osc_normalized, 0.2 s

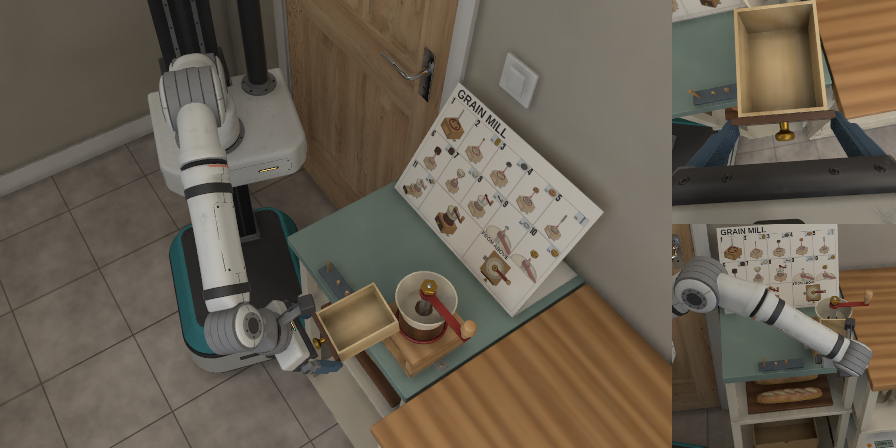R 691 99 173, -12 62 -78, 98 18 -2, 103. Base. Camera 1183 -17 1224, -56 17 -81, 28 96 0

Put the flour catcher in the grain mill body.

[0.082, -0.015, -0.259, -0.001, 0.006, -0.013, -0.70, 0.000, 0.000, 0.000]
